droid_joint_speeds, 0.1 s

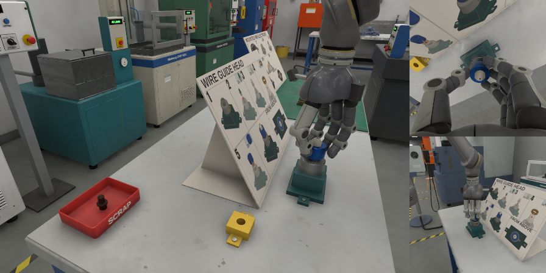R joints 6 43 -60 132 48 49 48, 262 -334 965, 0 0 -100, -99 -13 0, 38, tips 0 -27 175, 30 19 176, 0 34 179, -30 20 176. Torso joints 862. Base. Camera 671 30 1236, -33 -83 -46, -93 37 0

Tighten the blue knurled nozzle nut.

[-0.23, 0.40, -0.37, -0.01, 0.23, 0.49, 1.68, 0.85, 0.000, 0.000, 0.000, 0.000, 0.000, 0.000, 0.000, 0.000, 0.000, 0.000, 0.000, 0.000, -0.002, 0.000, 0.000, 0.00]
